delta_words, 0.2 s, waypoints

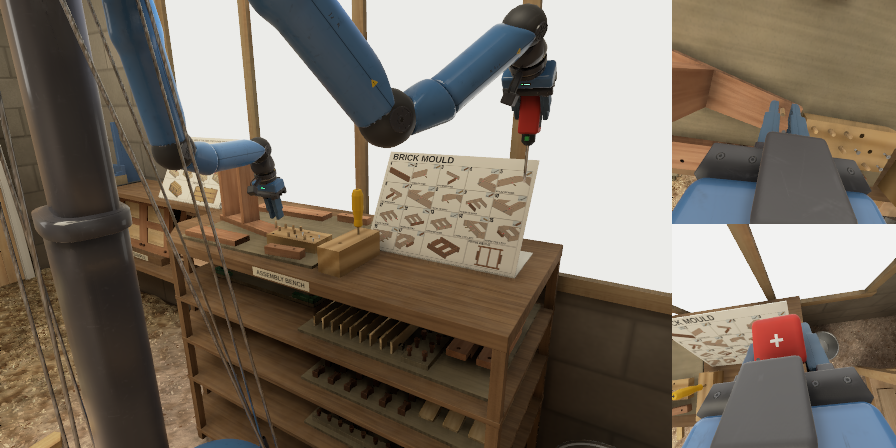R 430 64 986, 39 71 59, 83 0 -55, 46. L -207 383 1352, 14 97 22, 84 0 -54, 16. Base. Camera 455, -1 30 95, 100 3 0

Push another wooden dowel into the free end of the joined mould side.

R left 1 up 1 near 1 tipaway 0 close 10 L left 1 tipaway 0 close 16 B500500500
